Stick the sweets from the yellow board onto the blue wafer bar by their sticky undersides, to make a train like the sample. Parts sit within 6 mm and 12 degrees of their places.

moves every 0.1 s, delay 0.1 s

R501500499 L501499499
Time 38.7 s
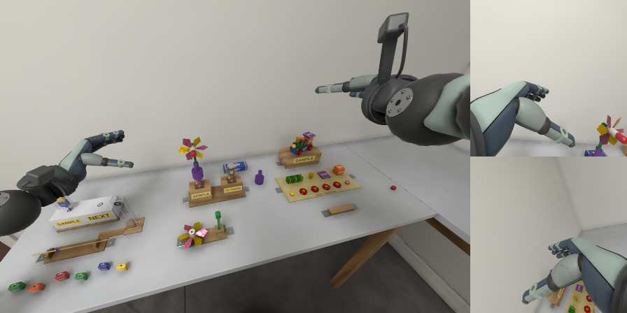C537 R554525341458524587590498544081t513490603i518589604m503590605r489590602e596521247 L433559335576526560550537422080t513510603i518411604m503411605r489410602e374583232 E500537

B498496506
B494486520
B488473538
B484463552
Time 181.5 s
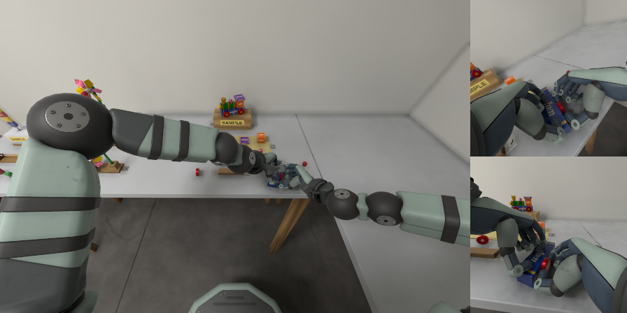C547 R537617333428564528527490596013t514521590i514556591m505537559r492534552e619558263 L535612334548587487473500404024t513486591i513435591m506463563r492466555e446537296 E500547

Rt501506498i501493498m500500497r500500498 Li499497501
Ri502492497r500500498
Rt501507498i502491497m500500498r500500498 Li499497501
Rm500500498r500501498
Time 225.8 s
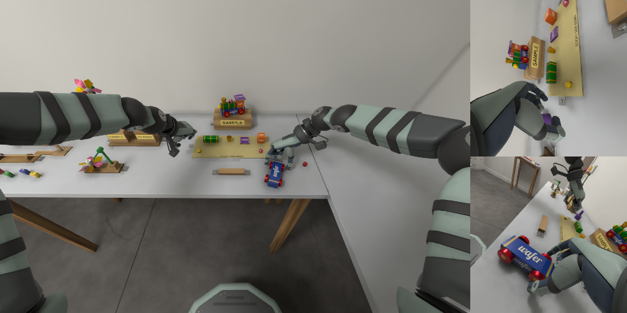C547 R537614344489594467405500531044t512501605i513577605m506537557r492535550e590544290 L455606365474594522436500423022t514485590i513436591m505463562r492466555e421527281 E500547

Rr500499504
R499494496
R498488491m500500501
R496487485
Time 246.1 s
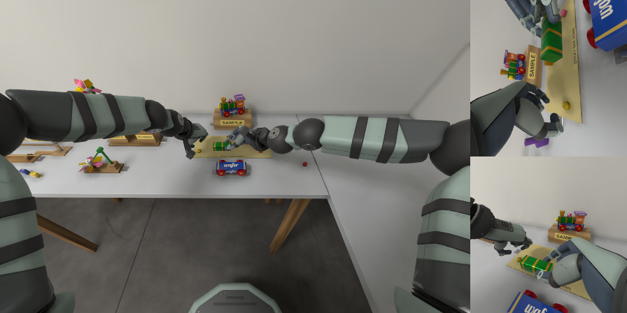C547 R496598351425567500500499600009t513524604i513554605m506538553r492535548e588543290 L466609365474594522436500423014t514479591i514442592m505463563r492466556e429527285 E500547

R510501478r500501499
R506502486
R503501492
R501500496
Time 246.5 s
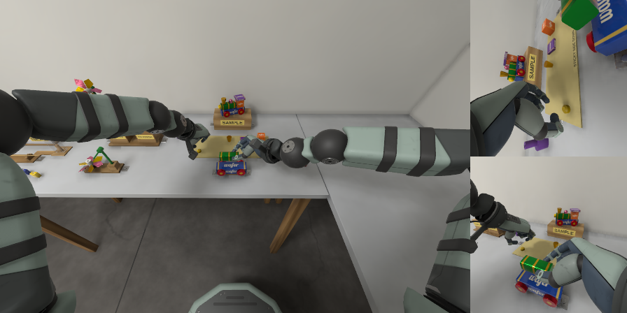C547 R501598341425567500500499600009t513524604i513554605m506538552r492536547e595542285 L467609365474594522436500423014t514479591i514442592m505463563r492466556e429527285 E500547

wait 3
R500499499
hold
hold
R495504499 L500508498
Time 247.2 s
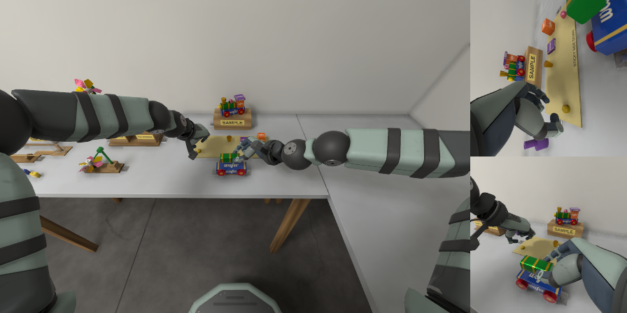C547 R501598340425567500499500600009t513524604i513554605m506538552r492536547e596542284 L467609365474594522436500423014t514479591i514442592m505463563r492466556e429527285 E500547

R491509498500499500500e494509510 L499515497
R491511499e495509510 L499516498
R494508499500499500500 L499512499
R496506498 L500508498
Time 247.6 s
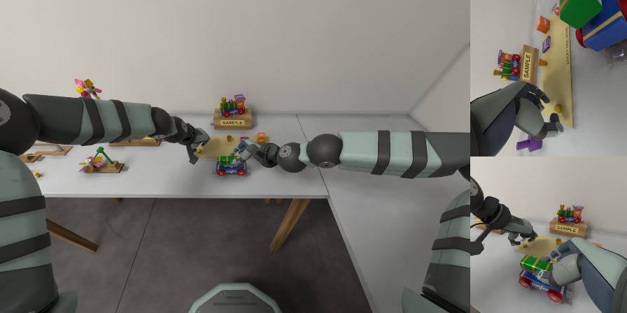C547 R499602340425567499499500600009t513524604i513554605m506538552r492536547e594545287 L467614365474594522436500423014t514479591i514442592m505463563r492466556e429529287 E500547

R498505498 L500506498
R500505499 L500505499
R500504499 L499504499
R500502499 L499502499
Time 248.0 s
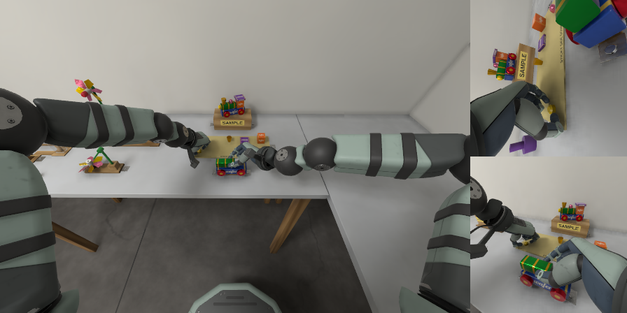C547 R498604340425567499498500600009t513524604i513554605m506538552r492536547e593546288 L467617365474594522436500423014t514479591i514442592m505463563r492466556e429531288 E500547

hold
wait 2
R500501500
L500500499
hold
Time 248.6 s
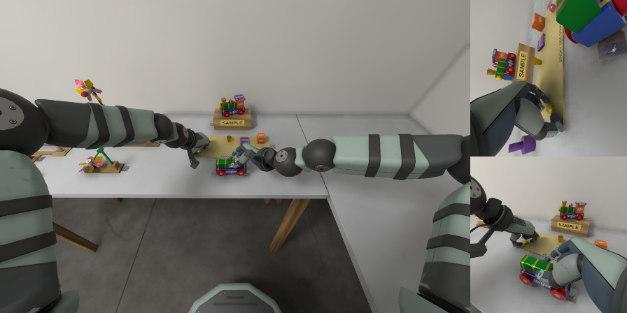C547 R498605340425567499498500600009t513524604i513554605m506538552r492536547e593546289 L467618365474594523436501423014t514479591i514442591m505463563r492466556e429531288 E500547

R500501499
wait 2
Lt500496500i500503500
Lt501495500i501505500
hold
L499500499i500505501
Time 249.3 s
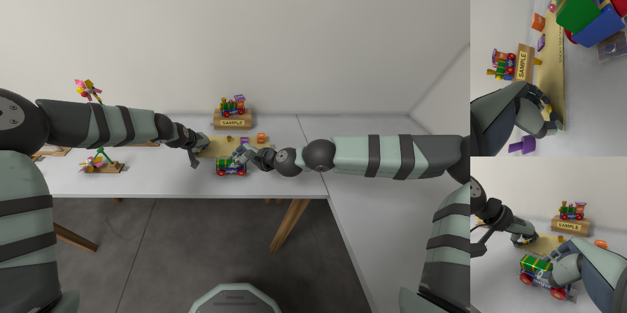C547 R498605340425566499498500600009t513524604i513554605m506538552r492536547e593546289 L467618365474594522436500423009t514476591i515445591m505463563r492466556e429531288 E500547

Li500504501
Lt500499500i500505501
Lt500498500i501505500
Lt500497500i500500499
Rt500515495 Lt500501499i501502499
Lt500498498i501505498m500500499r500500499
